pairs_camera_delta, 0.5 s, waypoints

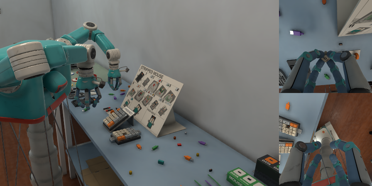R -208 48 1073, 0 93 36, -99 4 -11, 29, tips 0 -21 123, 22 0 123, 0 21 123, -21 0 123. L -156 -32 1664, 1 93 37, 93 13 -35, 12, tips 0 13 123, 12 0 123, 0 -12 123, -12 0 123. Base. Camera 702, 1 -93 -37

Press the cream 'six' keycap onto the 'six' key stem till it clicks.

R: position x=+0 y=+0 z=+0 thumb thumb_x=+0 thumb_y=+0 thumb_z=+0 index index_x=+0 index_y=+0 index_z=+0 middle middle_x=+0 middle_y=+1 middle_z=+0 ring ring_x=+0 ring_y=+0 ring_z=+0 | L: position x=+6 y=+54 z=-179 rotation rx=-0.1 ry=+15.4 rz=+6.7 grip=-12 thumb thumb_x=+0 thumb_y=-8 thumb_z=-3 index index_x=-12 index_y=+0 index_z=-5 middle middle_x=+0 middle_y=+10 middle_z=-5 ring ring_x=+12 ring_y=+0 ring_z=-6 | base forward=+0 left=+0 turn_left=+0.0
